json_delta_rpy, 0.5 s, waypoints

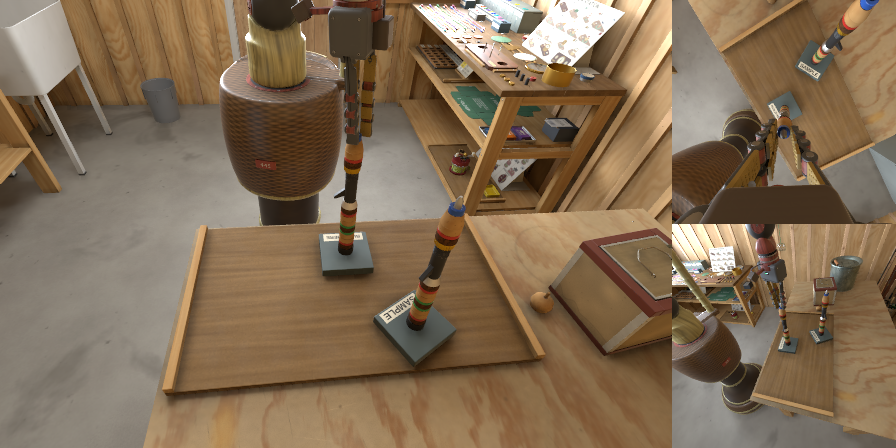R 487 281 332, 0 7 -100, 99 -17 -1, 20. Camera 1018 332 622, -72 -10 -69, -18 98 4

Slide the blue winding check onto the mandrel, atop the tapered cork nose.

{"arm": {"position": {"x": -0.2, "y": -0.3, "z": 5.5}, "rotation": {"roll": -0.1, "pitch": 0.0, "yaw": -0.3}, "grip": 0.23}}
